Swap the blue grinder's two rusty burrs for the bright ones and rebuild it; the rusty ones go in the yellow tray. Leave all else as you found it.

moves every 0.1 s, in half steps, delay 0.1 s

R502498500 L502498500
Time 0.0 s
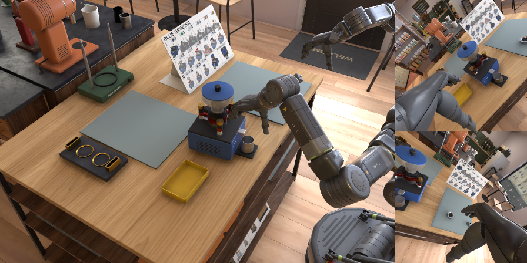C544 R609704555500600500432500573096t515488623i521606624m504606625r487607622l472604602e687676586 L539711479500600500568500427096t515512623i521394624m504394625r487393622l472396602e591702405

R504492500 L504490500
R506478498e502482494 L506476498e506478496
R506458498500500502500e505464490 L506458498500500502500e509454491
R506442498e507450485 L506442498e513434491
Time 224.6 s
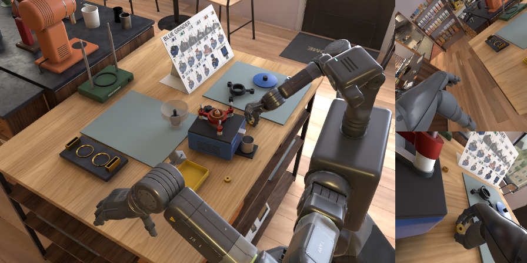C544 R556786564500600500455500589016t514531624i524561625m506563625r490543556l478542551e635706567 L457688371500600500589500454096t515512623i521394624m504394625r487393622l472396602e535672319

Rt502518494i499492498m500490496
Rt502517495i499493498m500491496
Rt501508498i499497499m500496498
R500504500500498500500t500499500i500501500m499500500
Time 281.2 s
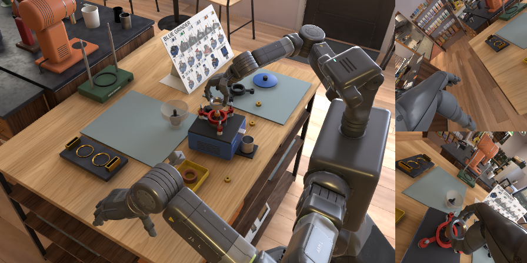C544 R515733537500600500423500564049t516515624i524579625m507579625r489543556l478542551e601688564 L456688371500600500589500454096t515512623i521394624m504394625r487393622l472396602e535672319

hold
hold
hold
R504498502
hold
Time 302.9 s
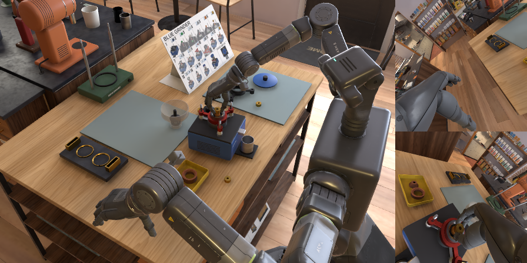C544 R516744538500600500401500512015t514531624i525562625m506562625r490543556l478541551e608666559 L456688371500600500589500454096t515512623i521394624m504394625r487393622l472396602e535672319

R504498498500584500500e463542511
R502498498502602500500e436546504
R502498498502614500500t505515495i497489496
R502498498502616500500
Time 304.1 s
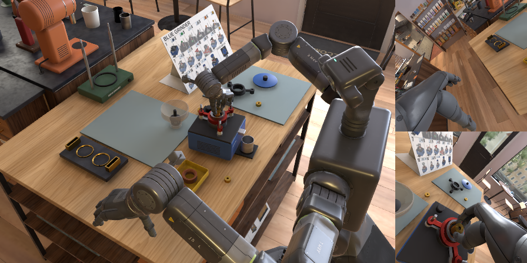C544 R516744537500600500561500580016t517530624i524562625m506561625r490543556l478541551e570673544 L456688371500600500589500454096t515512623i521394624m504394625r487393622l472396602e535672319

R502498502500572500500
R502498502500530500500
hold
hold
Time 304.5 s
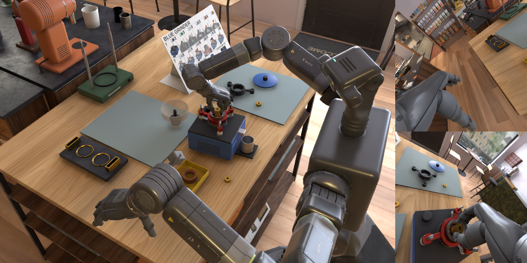C544 R516744537500600500592500539016t516530624i524562625m506560625r490543556l478541551e565675539 L456688371500600500589500454096t515512623i521394624m504394625r487393622l472396602e535672319

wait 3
R504498502
R504498504t501517495m500494498
hold
hold
Rt501509498i499495499m500497499
R504498502500492500500t501500500i500501500m500500499
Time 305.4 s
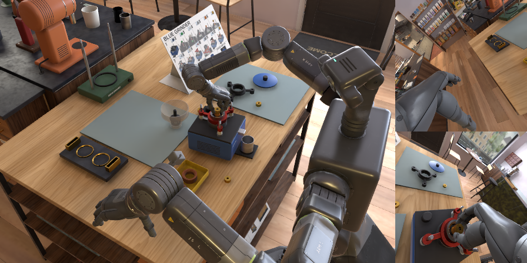C544 R516744537500600500592500539016t516530625i524562625m506561625r490543556l478541551e565675539 L456688371500600500589500454096t515512623i521394624m504394625r487393622l472396602e535672319

R504498502500454500500t500499500m500501500e510482501
R502498502500414500500t500499500i500502500m500502500
R502498502500388500500t500499500i500502500m500502500e537462516
R504498500500384500500t499498500i500503500m500503500
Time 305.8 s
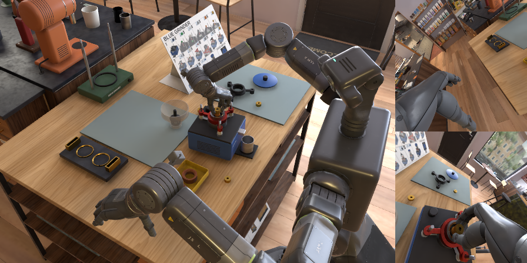C544 R516744538500600500571500570021t517527625i524563625m506562625r490543556l478541551e567672540 L456688371500600500589500454096t515512623i521394624m504394625r487393622l472396602e535672319

R504498500500382500500t499496499i500505500m500506500r500498504l500500502e558470532
R502498500500382500500t499497499r500499504l500499503
R502498500498384500500t499499500r500498507l501498506e580506557
R502498500498384500500t499501500
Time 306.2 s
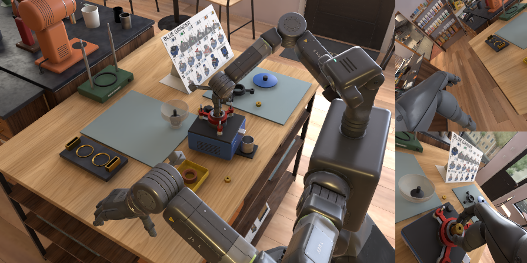C544 R516744537501600500489500599030t516524624i524568625m506568625r490541560l478540554e582667549 L456688371500600500589500454096t515512623i521394624m504394625r487393622l472396602e535672319

R502500502498384502500r500500503l500500503
R502498502500384502500r500500502l500500502
R502498502500386502500r500500502l500500502
R502498502500388500500e593550542
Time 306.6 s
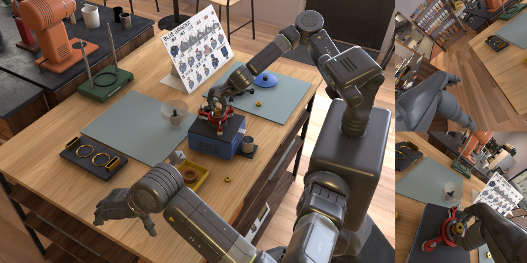C544 R516744537501600500421500562029t515525624i524569625m506569625r490541565l478539558e601673560 L456688371500600500589500454096t515512623i521394624m504394625r487393622l472396602e535672319

R500498504498400502500r500500501
R500500504498410502500
R500500504498418500500
R500500504498422500500
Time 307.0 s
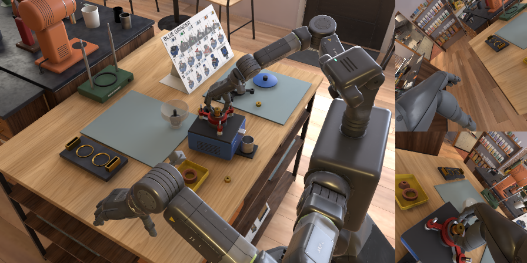C544 R516744537500600501400500509029t515525624i524569625m506569625r490541565l478540559e611679564 L456688371500600500589500454096t515512623i521394624m504394625r487393622l472396602e535672319

R498498502498424500500e505540510
R498498502498420502500e491558511
R500500502498414500500e477574510 Le500498500
R502500504500408500500e460570503
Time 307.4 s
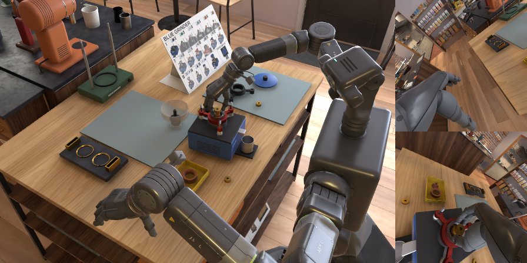C544 R516744537500600500410500457029t515525624i524569625m506569625r490541565l478540559e612687566 L456688371500600500589500454096t515512623i521394624m504394625r487393622l472396602e535672319

R502502502500398500500
R500498502500390500500
R500498500500384500500
R500498500500382500500e391504463
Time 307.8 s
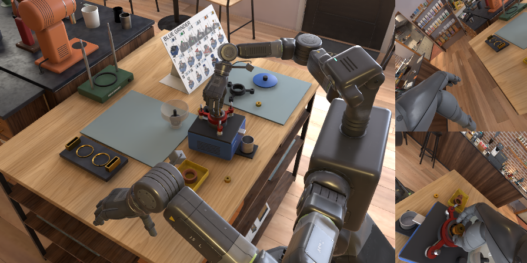C544 R516744538500600500468500405029t515525624i524569625m506569625r490541565l478540559e597699564 L456688371500600500589500454096t515512623i521394624m504394625r487393622l472396602e535672319

R500500500500382500500e395492455
R500500500500382500500
R502500502502382500500e400484443
R502496502504382500500e416468441
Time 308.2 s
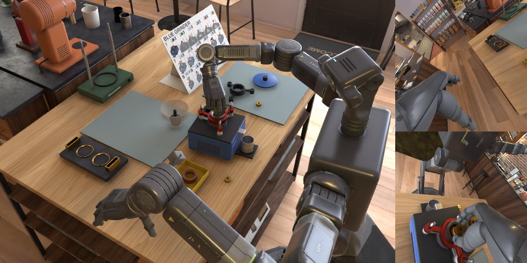C544 R516745537499600499537499407029t515525624i524569625m506569625r490541565l478540559e582698558 L456688371500600500589500454096t515512623i521394624m504394625r487393622l472396602e535672319

R502496502504382500500e430446441
R502498502504384500500e440430442
R502494504504412500500e463438456
R504496506504452498500
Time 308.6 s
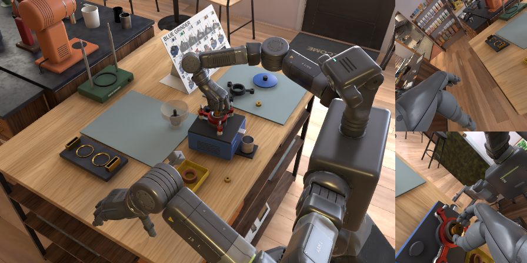C544 R516744537500600499592500460029t515525624i524569625m506569625r490541565l478540559e567690547 L456688371500600500589500454096t515512623i521394624m504394625r487393622l472396602e535672319

R504498506
hold
hold
R502498500500502502500t500503500i500496500m500497500
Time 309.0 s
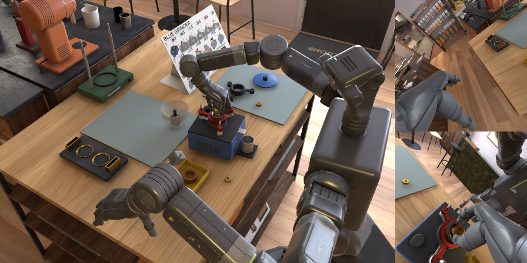C544 R516744538501600500596499472029t515525624i524569625m506569625r490541565l478540559e565686544 L456688371500600500589500454096t515512623i521394624m504394625r487393622l472396602e535672319

Rt500508500i500495500m500491500
R502498500500504502500t500510500i500495500m500493500
R502498502500510500500t500499500i500494500m500495500
R504498502500546500500i500494500m500500499e511504511 Le500500502
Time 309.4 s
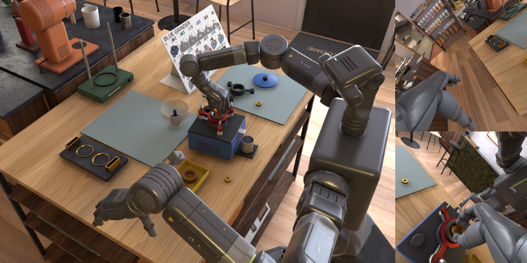C544 R516744537500600500595500468019t516528625i524563626m506563626r490541565l478540559e565686544 L456688371500600500589500454096t515512623i521394624m504394625r487393622l472396602e535672319

R504500502500586500500t500508498i499498499m500496498
R502498502500610500500t501516496i499496498m500494497r500500497l501500498e549504543
R502498502500616500500
R504498502500618500500t502515496i499495498m499493498r500500497l501500497e582492555
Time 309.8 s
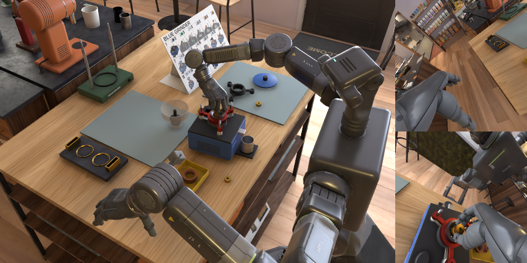C544 R516745538500600501564500423017t515530624i524561625m507562625r490541564l479540558e570687549 L456688372500600500589500454096t515512623i521394624m504394625r487393622l472396602e535672319

R504498500500616502500t502515496i498493498m499491497r500500497 Le496506498
R504498500500616502500t502517495i498493497m499490496l500500498e604502555
R504498502498618502500r500500497l500500498
R502498502498618502500l500500498e611488537
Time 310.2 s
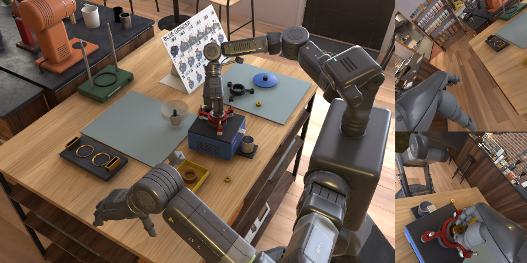C544 R516745537501600501479501402016t514530624i523561625m505561625r490541560l479540555e593687562 L456688371500600500589500454096t515512623i521394624m504394625r487393622l472396602e535673319

R502498502500614502500t503517495i499493498r500501497l500501498
R504498502500606502500
R504498502500598502500e560454500
R504498502500586502500t502516495r499501498l500501498
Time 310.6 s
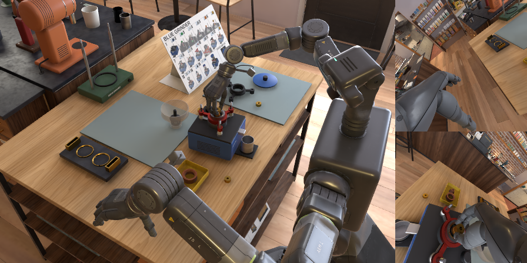C544 R516745537501600500419501442015t515531624i524561625m505562625r490541558l479541553e608680564 L456688371500600500589500454096t515512623i521394624m504394625r487393622l472396602e535673319

R504498500500574502500
R504498500502566502500
R504498502502562500500
R504498502502562500500e491458481
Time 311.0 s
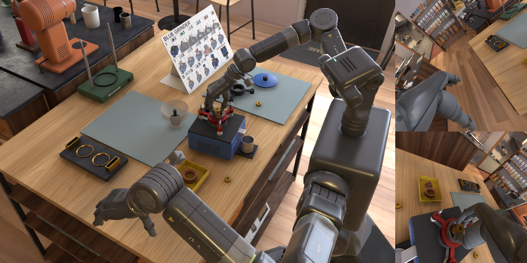C544 R516745537500600499402500481015t515531624i524562625m505562625r490542556l478541551e611671562 L456688371500600500589500454096t515512623i521394624m504394625r487393622l472396602e535673319

R504498500502564498500e490492495
R504498502502564500500e488516505
R504498502502570500500e478526507
R504498502502586500500e460538509
